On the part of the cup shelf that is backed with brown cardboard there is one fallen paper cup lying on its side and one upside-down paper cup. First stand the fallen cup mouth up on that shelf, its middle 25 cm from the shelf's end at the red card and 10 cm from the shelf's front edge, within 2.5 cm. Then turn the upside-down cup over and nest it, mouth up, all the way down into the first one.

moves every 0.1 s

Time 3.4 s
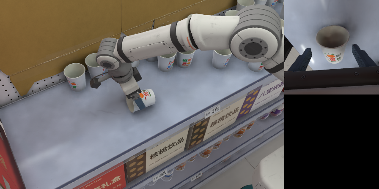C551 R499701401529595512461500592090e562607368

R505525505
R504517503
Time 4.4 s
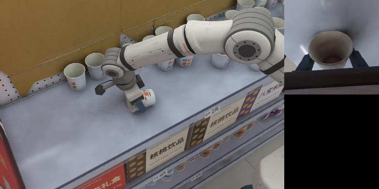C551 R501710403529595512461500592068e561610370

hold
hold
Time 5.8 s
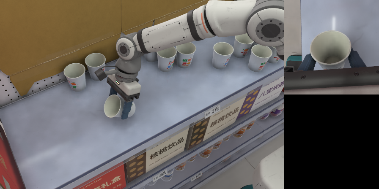C551 R482698384475592468438510578063e571598371

R477496476483493520500
R478497476483492520500
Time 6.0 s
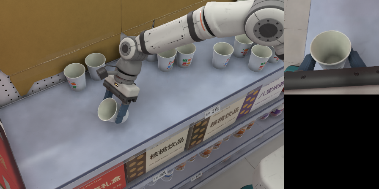C551 R477697379464583456432510573063e570599373

R479498477483492521500
R480498478482492521500
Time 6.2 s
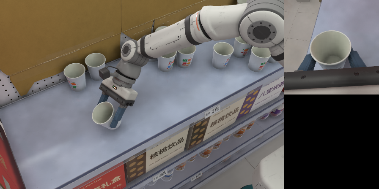C551 R472697374456570444427507568063e569602375

R480498478482492522500
R481500479483493521500
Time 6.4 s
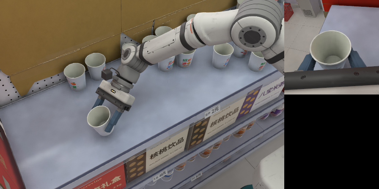C551 R468696369449555433422503562063e566607377

R484503482488495515500
R488505485493497508500
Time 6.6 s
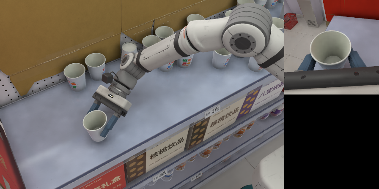C551 R465697365447545428420501559063e563612378

R493503491497499504500
R498502497
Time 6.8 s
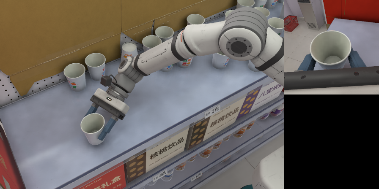C551 R463698364446542427419500559063e561615378

hold
hold
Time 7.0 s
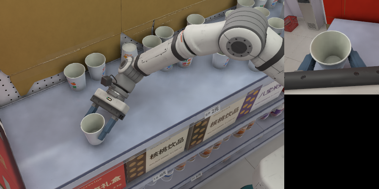C551 R463698364446542427419500559063e561615378

R500504500
R501508500
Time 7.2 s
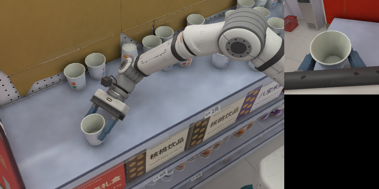C551 R463699364446542427419500559063e561615378

R500510500
R500508500500500500532
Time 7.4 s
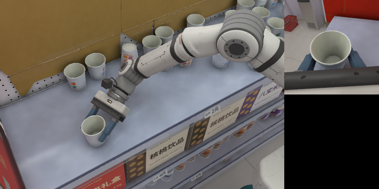C551 R463701364446542427419500559063e560616378

R500504499
hold
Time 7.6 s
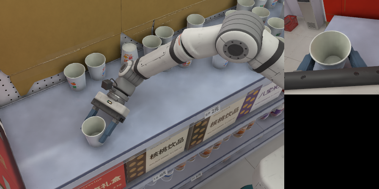C551 R463702364446542427419500559070e560617378

hold
hold
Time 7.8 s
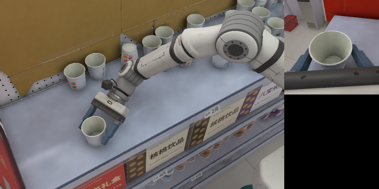C551 R463702364446542427419500559088e560617378

hold
hold
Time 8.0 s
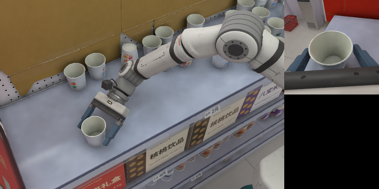C551 R463702364446542427419500559095e560617378

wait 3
R505492507
R510484514
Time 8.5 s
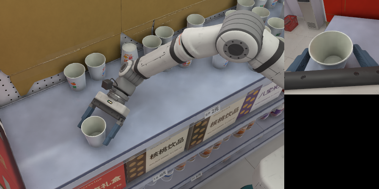C551 R464701365446542427419500559095e561616379

R516475525
R520472533501499499500
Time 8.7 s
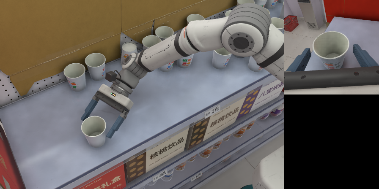C551 R467696370446542427419500559095e564612381

R520477537510498497500
R519485538519496495500
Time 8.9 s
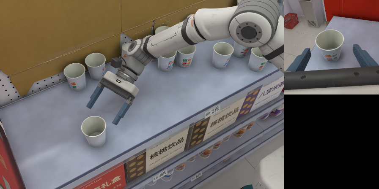C551 R472690378448548429419498558095e568608383

R516492534525494494500
R513497532527493493500
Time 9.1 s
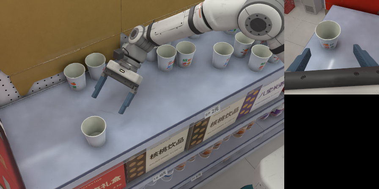C551 R476688386453562437416491554095e572603383

R512499531528494492500
R512500532529494493500
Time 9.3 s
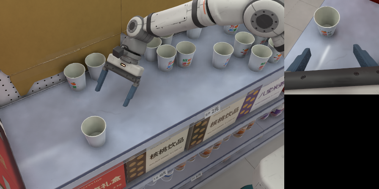C551 R479688392460576449413486548095e574600381

R511499532529493493500
R511500533529494492500
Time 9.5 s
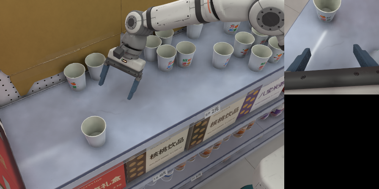C551 R482688400466587465410481540095e575598379

R510501533529494493500
R510501533528494493487
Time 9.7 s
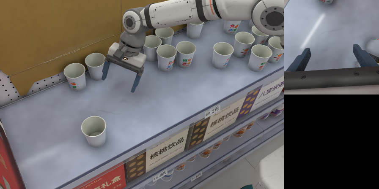C551 R484688407473595483408479532095e576596377

R510501533528494493500
R509502533528494493500
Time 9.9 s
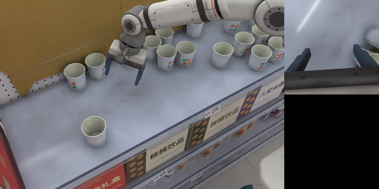C551 R486688414478598501405478524094e576595375

R508502531528494493500
R508502530527494493500
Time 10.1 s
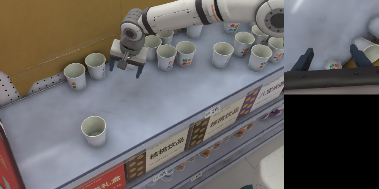C551 R489689421483596520403480515082e575594374

R506502528527494493500
R506503526526494493500
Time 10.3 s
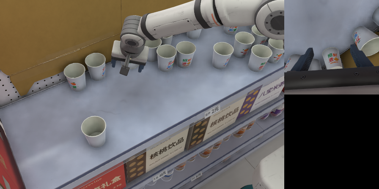C551 R490689428487592538402483507082e574595372

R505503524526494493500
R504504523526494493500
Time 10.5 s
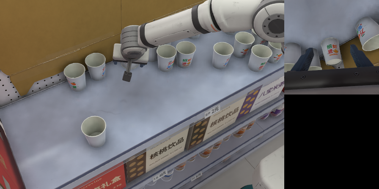C551 R492690433490584554401488500082e573596371

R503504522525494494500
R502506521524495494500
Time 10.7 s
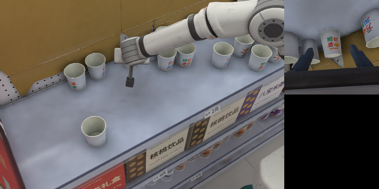C551 R492690438491573568400493494082e571598370

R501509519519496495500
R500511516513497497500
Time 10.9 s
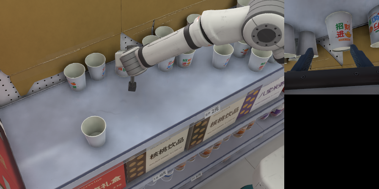C551 R493692443492562578400498491082e568601370

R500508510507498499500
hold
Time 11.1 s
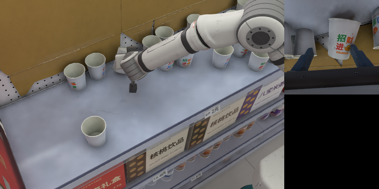C551 R492693445490558581401499489082e567602371

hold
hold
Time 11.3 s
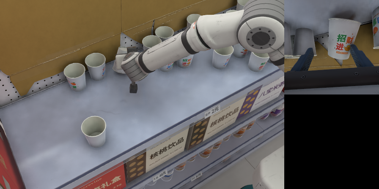C551 R492693445490557581401499489082e567603371

R500502498
R498500495500500499500
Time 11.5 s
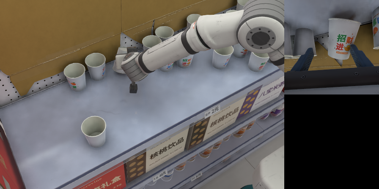C551 R492693445490557581401499489082e567603371

R495498489500496499500
R492497483500491499500
